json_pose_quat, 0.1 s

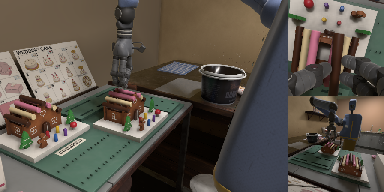R 662 -83 197, 1 1 -100, -32 95 1, 13, tips 0 -19 177, 15 18 178, -15 17 178. Camera 13 620 503, 57 -74 -36, -78 -62 4
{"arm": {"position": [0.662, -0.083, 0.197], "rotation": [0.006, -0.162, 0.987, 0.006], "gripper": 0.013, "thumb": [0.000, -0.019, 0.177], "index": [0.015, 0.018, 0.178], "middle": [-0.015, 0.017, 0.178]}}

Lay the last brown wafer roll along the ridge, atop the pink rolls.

{"arm": {"position": [0.672, -0.108, 0.191], "rotation": [-0.001, -0.101, 0.995, 0.012], "gripper": 0.000, "thumb": [0.000, -0.016, 0.176], "index": [0.015, 0.016, 0.177], "middle": [-0.015, 0.015, 0.177]}}
